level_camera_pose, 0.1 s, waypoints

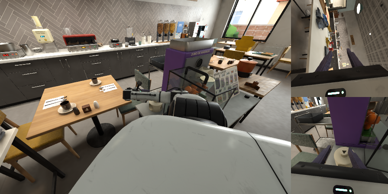R 50 467 678, 61 44 66, 64 21 -74, 74. L -493 279 -435, -91 -1 41, 1 -100 -2, 61. Base. Head -72 36. Camera 622, 0 59 81, 100 0 0
R512617419561544566564521426074 L377570141409499541501400498061 B500500500 E500500

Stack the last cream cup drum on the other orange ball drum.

R514620418563560549555510417074 L377570141409498541501400498062 E502500
